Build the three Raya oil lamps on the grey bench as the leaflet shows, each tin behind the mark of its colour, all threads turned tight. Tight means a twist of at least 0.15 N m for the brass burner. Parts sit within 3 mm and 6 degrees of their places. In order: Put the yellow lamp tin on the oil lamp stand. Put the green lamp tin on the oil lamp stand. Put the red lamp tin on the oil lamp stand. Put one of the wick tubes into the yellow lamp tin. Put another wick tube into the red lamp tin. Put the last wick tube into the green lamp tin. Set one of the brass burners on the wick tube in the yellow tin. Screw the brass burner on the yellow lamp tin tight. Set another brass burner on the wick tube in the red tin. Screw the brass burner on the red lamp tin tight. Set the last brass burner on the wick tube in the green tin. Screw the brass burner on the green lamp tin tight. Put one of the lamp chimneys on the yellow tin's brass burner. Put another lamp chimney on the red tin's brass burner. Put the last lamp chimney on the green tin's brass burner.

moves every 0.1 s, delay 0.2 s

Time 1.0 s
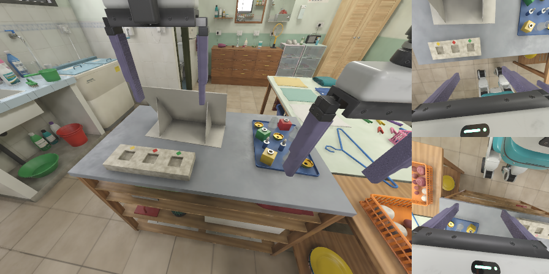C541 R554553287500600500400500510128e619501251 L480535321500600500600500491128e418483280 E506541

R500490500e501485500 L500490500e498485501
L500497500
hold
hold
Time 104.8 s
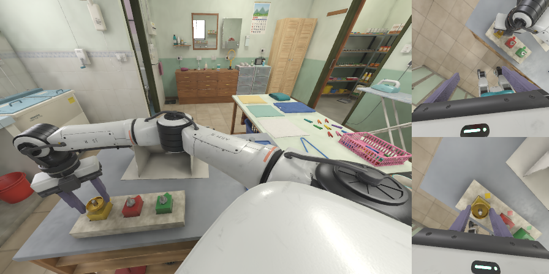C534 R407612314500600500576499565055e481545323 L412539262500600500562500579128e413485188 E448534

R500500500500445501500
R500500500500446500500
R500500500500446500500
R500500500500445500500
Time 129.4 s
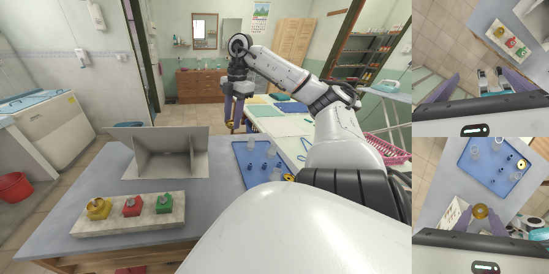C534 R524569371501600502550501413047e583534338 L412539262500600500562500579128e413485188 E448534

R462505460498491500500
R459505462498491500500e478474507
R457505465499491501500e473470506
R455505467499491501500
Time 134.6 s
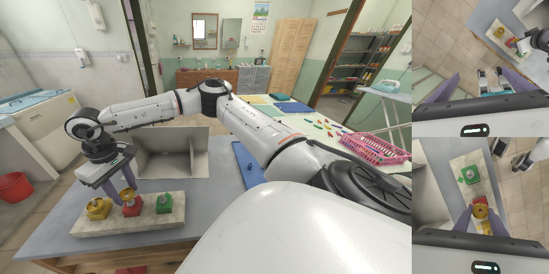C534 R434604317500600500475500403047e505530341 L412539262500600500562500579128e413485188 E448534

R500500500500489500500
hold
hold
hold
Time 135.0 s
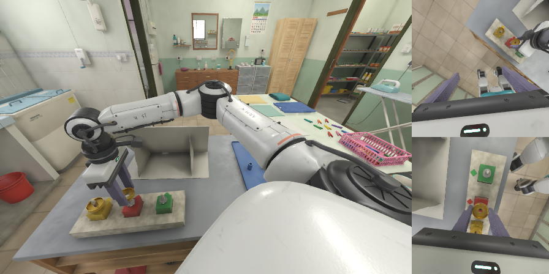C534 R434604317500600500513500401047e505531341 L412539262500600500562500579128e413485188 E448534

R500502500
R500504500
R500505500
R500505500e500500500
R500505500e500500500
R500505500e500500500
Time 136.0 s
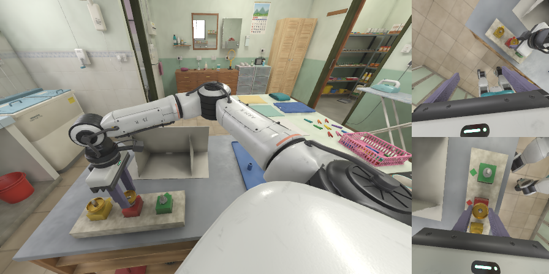C534 R435608317501600500513500401047e505532341 L412539262500600500562500579128e413485188 E448534

R500505500
R500505500
R500505500
R500504500
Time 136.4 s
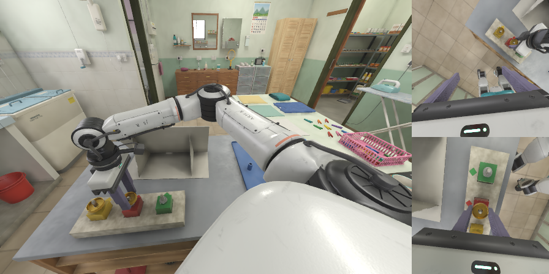C534 R435610317500600500513500401047e505533341 L412539262500600500562500579128e413485188 E448534

R500503500
hold
hold
hold
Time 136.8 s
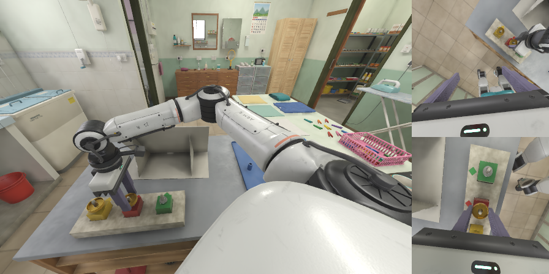C534 R434612317500600500513500401047e504534341 L412539262500600500562500579128e413485188 E448534

R501502501500523500500
R501502501500546500500
R500502501500554500500
R500502501500555500500
R500502501500555500500e501496500
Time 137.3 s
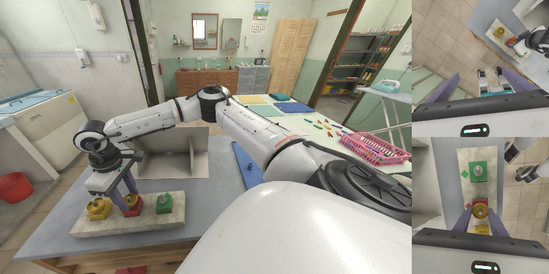C534 R434612317500600500479500402047e505534341 L412539262500600500562500579128e413485188 E448534

R501502501500555500500
R501502501500555500500
R501502501500555500500
R501502501500556500500e499495499
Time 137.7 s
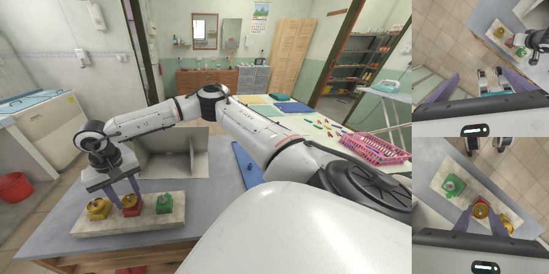C534 R434612317500600500414500449047e504533341 L412539262500600500562500579128e413485188 E448534

R501502501500556499500
R501502501500555499500
R501502501500555500500
R501502501500555500500
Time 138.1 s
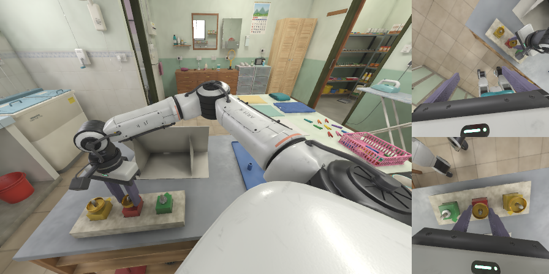C534 R434612317500600500404500529047e504531341 L412539262500600500562500579128e413485188 E448534

R501502501500555499500
R501502501500555499500
R502502501500555499500e500494499
R502502501500555499500
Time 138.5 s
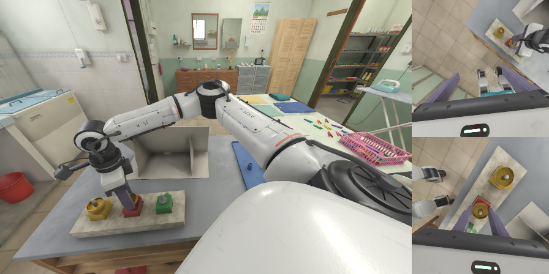C534 R434612317500600500456500590047e504531341 L412539262500600500562500579128e413485188 E448534

R502502501500556499500
R502502500500556499500
R502502500500555499500
R502502500500555499500e498494498
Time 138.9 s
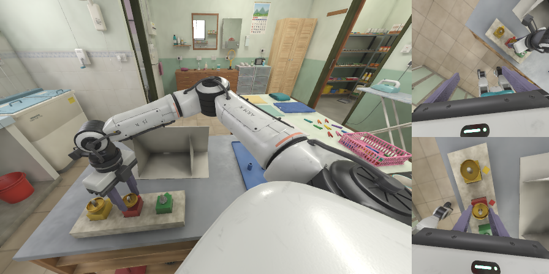C534 R434612317499600500537500593047e504529340 L412539262500600500562500579128e413485188 E448534

R501502500500555499500
R501502500500555499500
R501502500500555499500
R501502500500555500500
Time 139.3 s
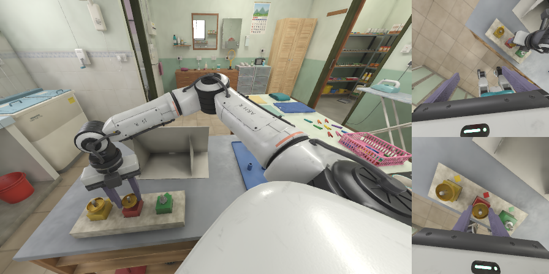C534 R434612317500600500593500535047e504526340 L412539262500600500562500579128e413485188 E448534

R501502500500555500500e500493498
R501502500499555500500
R501502500499551499500
R501502500500532499500
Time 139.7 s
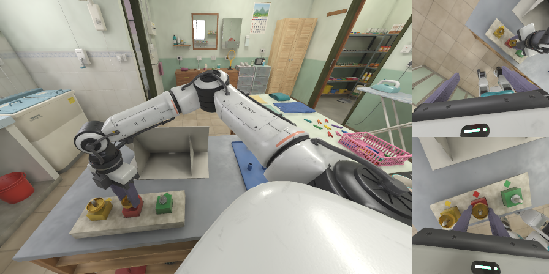C534 R434612317500600500589501455047e503524339 L412539262500600500562500579128e413485188 E448534

hold
R501502500500502500500
hold
hold
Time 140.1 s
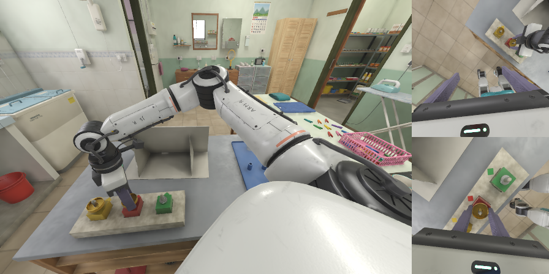C534 R434612317500600500558500418047e503523338 L412539262500600500562500579128e413485188 E448534

R500500500500500500500
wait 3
R500500500500500500510
R500500500500500500508
hold
hold
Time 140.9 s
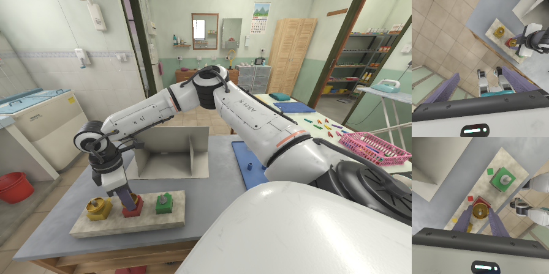C534 R434612317500600500557500418047e503522338 L412539262500600500562500579128e413485188 E448534

R500500500500498500500
R500501500500481500500
R500501501500459500500
R500501501500448500500
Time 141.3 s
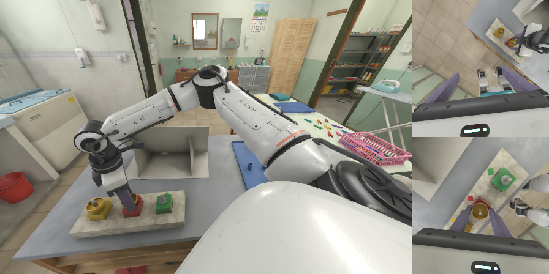C534 R434612317500600500561500421055e503523338 L412539262500600500562500579128e413485188 E448534

R500501500500446500500
R500500500500445500500
R500500500500445500500
R500500500500445500500
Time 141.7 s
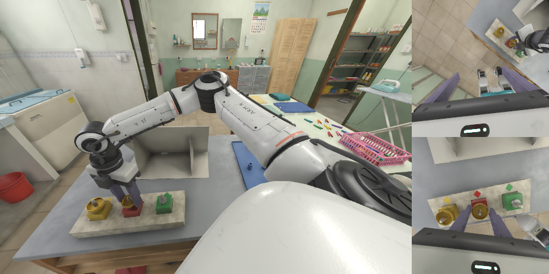C534 R434612317500600500599500486055e503526339 L412539262500600500562500579128e413485188 E448534

R500500500500446500500e501503501
R500500500500446500500
R500500500500445500500
R500500500500445500500
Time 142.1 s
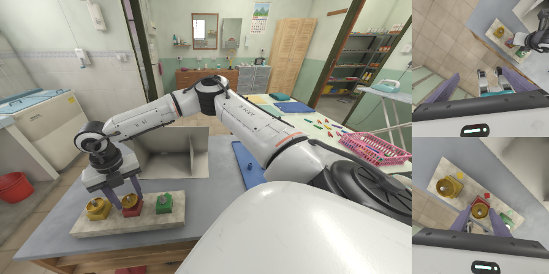C534 R435612317500600500577500563055e504528340 L412539262500600500562500579128e413485188 E448534

R500500500500445500500e501503501
R500500500499445500500
R500500500499446500500
R500500500500446500500
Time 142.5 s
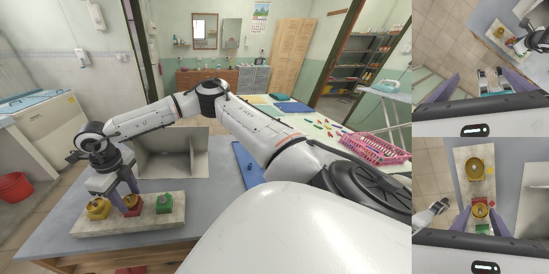C534 R435612317500600500505500600055e504530340 L412539262500600500562500579128e413485188 E448534

R500499500500445501500e500499500
R500500500500445500500
R500500500500445500500
R500500499500445500500
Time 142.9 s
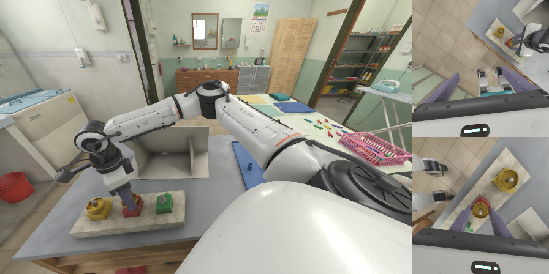C534 R435612317500600500430500571055e504531341 L412539262500600500562500579128e413485188 E448534

R500500500500446500500
R500500500500446500500
R500500500500445500500
R500500500500445500500e500501500
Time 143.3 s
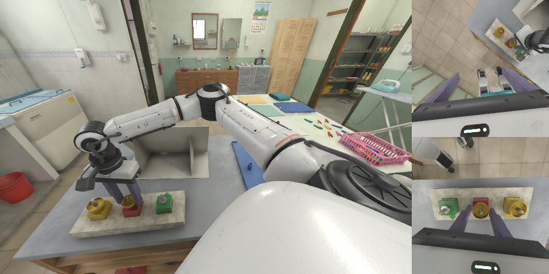C534 R434612317500600500400500496055e504532341 L412539262500600500562500579128e413485188 E448534

R500500500500445500500
R500500500500445500500
R500500500500446500500
R500500500500446500500
